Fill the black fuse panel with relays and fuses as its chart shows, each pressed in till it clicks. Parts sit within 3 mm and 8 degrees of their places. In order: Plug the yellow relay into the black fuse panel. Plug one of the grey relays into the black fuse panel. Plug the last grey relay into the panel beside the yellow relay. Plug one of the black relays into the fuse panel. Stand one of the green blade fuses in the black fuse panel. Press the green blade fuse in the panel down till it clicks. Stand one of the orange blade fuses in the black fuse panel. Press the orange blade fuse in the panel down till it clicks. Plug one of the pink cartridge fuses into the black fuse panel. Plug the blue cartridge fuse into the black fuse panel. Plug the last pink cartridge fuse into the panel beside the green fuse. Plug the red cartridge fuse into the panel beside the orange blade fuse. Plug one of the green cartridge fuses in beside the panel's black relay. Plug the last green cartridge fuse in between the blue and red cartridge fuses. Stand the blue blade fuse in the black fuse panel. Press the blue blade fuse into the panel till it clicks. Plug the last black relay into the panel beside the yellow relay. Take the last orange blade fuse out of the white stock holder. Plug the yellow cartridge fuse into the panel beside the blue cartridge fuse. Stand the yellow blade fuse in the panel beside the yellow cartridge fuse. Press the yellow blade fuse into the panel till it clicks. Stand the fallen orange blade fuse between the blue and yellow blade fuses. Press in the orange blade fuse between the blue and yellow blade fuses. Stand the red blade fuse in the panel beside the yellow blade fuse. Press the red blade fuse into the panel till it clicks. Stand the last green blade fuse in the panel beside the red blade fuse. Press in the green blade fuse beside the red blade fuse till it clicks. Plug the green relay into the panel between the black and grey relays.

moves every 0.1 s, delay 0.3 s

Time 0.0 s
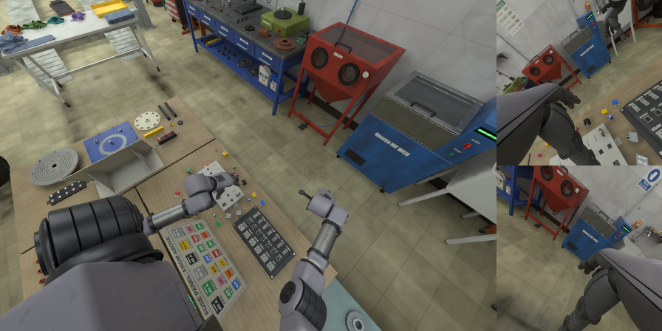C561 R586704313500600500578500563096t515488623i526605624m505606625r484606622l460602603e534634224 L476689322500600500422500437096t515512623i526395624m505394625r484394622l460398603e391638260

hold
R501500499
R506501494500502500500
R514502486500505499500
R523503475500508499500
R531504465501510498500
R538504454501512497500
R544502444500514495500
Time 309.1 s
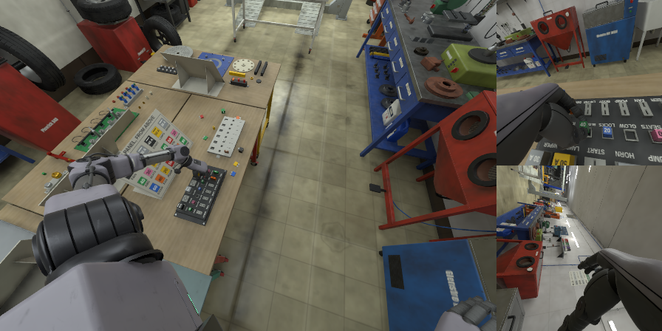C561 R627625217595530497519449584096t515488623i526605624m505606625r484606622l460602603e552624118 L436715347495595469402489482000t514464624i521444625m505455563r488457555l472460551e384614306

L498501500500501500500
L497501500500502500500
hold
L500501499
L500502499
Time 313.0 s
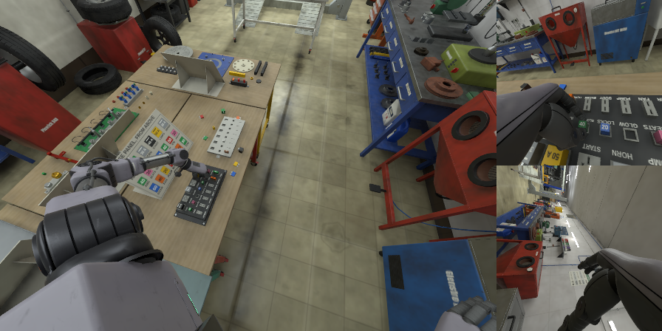C561 R627625217595530497519448584096t515488623i526605624m505606625r484606622l460602603e552624118 L435719346498595469404489474001t512464623i521441626m505455563r488457555l472460551e384617304

L513472508503497504500m500500501
L526474513506494508500t501503500i500498500m500501505r500502504l500501504
L534485514510491508500t501506501i500495500m500500506r500503506l501503505
L533494515513489508500t502509501i501491500m500500506r500502507l501502506
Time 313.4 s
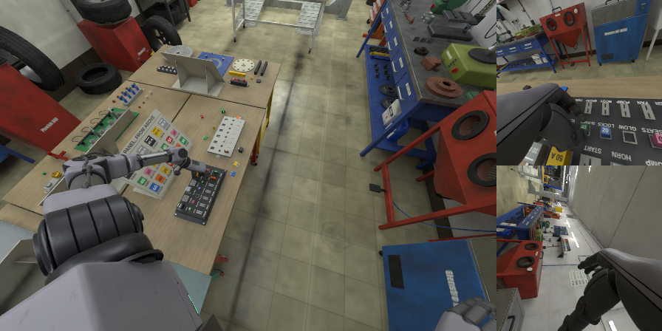C561 R627625217595530497519449584096t515488623i526605624m505606625r484606622l460602603e552624118 L436714346497595469404489473004t513467623i522440625m505455563r488457555l472460551e382610307

L529500513514488507500t501510501i501490501m500500506r500501506l500501504
L526502511514487507500i501493500m500501505l500500503
L522504509515487507500t500504500r500500503l500500502
L520505507515487507500
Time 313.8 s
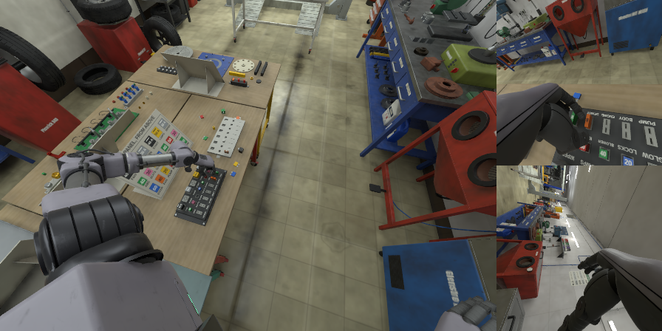C561 R627625217595530497519448584096t515488623i526605624m505606625r484606622l460602603e552624118 L446707352490597479409483463010t514471624i522436625m505456568r489459560l473462555e382611305

L519505505515487507500r500500501
L518505504514488507500
L517506504514488508500
L517507504514487508500
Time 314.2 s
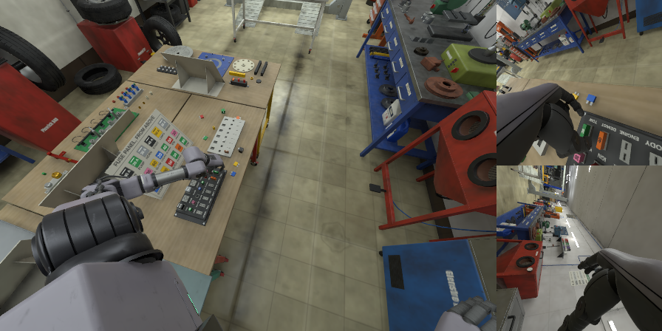C561 R627625217595530497519449584096t515488623i526605624m505606625r484606622l460602603e552624118 L456708357482598498421484441023t515480624i523427625m505457574r489460566l473462559e389630292

L518508503514487508500
L517509502513487509500
L517509502513487509500
L518509502513488509500
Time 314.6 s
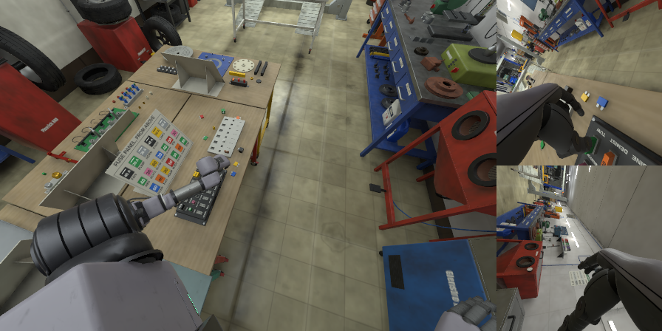C561 R627625217595530497519448584096t515488623i526605624m505606625r484606622l460602603e552625118 L463709360471595512435490425023t515480624i523427625m505457574r489460566l473462559e405646279

L518509503513488510500
L519510503513488510500
L518509503513488509500
L516508502513490509500
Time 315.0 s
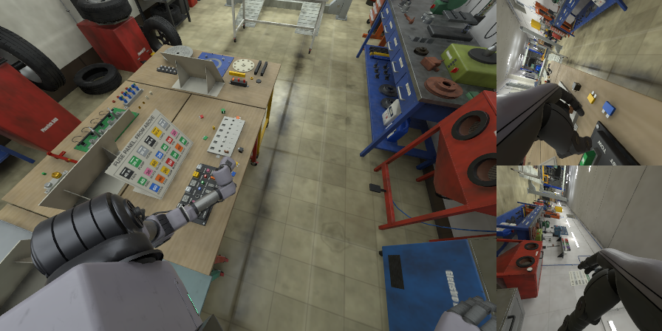C561 R627625217595530497519449584096t515488623i526605624m505606625r484606622l460602603e552625118 L470712362457587523450498413023t515480624i523427625m505457574r489460566l473462559e424654271

L513507502510492507500
L510505501507494505500
L505502501504497503500
hold
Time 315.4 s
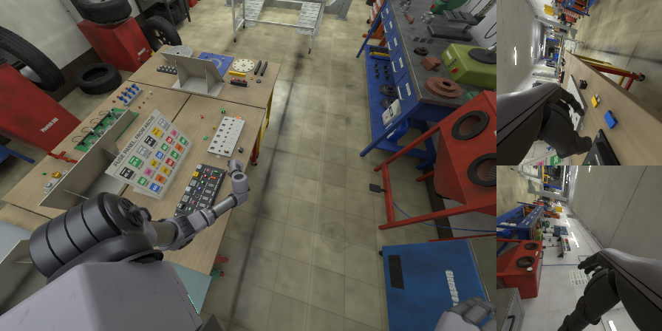C561 R627625217595530497519449584096t515488623i526605624m505606625r484606622l460602603e552625118 L476715363443577529464508407023t515480624i523427625m505457574r489460566l473462559e442656271

hold
hold
hold
hold
